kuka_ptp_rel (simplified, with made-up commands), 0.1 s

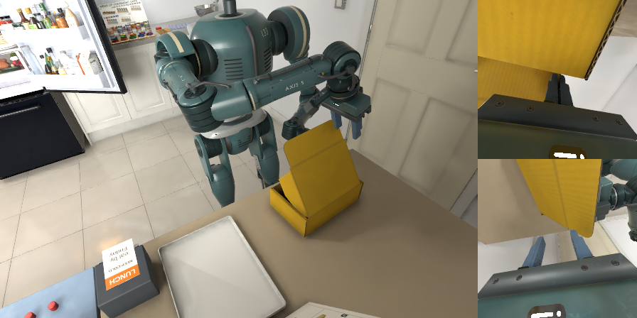R joints 89 12 -77 82 95 -84 -19, 474 66 1118, -1 34 -94, -100 0 1, 50. L joints 2 24 -54 117 -69 -62 81, 443 100 980, 100 6 -2, -6 100 -2, 2. Torso joints 475. Base. Camera 836 -453 1513, -69 36 -63, 52 85 -8

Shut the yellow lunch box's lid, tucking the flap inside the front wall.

R: PTP_REL {A1 0.03, A2 -0.19, A3 -0.03, A4 -0.18, A5 -0.03, A6 -0.03, A7 0.01}
L: PTP_REL {A1 -0.03, A2 0.12, A3 0.06, A4 0.04, A5 0.04, A6 0.05, A7 0.12}
L: GRIP(0.0)
